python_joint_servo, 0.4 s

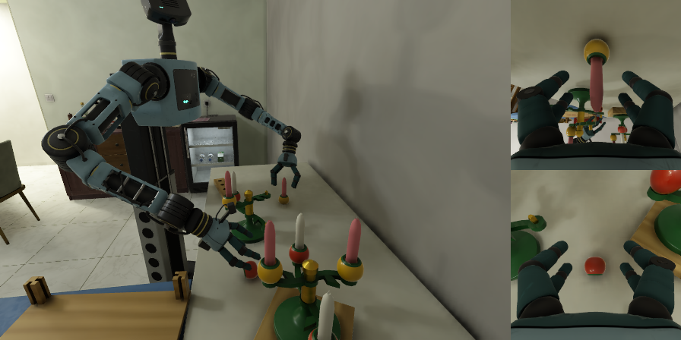R joints -32 55 6 95 99 -24 33, 442 -415 95, 71 30 -64, 40 -92 1, 76, tips 19 -46 131, 19 46 131, -19 46 131, -19 -46 131. L joints 53 26 -76 69 -90 61 22, 495 41 95, -8 -51 -86, 99 -16 0, 72, tips 19 43 131, 19 -44 131, -19 -44 131, -19 44 131. Torso joints 834. Base. Camera 584 -953 532, -20 92 -35, 98 20 -2
right.servo_j([-0.550, 0.954, 0.101, 1.661, 1.723, -0.427, 0.583])
right.gripper.move(0.076)
right.move_thumb(0.019, -0.046, 0.131)
right.move_index(0.019, 0.046, 0.131)
right.move_middle(-0.019, 0.046, 0.131)
right.move_ring(-0.019, -0.046, 0.131)
left.servo_j([0.928, 0.458, -1.321, 1.205, -1.576, 1.065, 0.384])
left.gripper.move(0.072)
left.move_thumb(0.019, 0.043, 0.131)
left.move_index(0.019, -0.044, 0.131)
left.move_middle(-0.019, -0.044, 0.131)
left.move_ring(-0.019, 0.044, 0.131)
torso.move(0.834)
base.move(0.000, 0.000, 0.000)

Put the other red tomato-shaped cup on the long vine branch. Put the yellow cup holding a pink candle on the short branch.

right.servo_j([-0.513, 0.903, 0.072, 1.618, 1.731, -0.418, 0.531])
left.servo_j([0.817, 0.538, -1.316, 1.318, -1.672, 0.816, 0.674])
left.move_thumb(0.019, 0.043, 0.130)
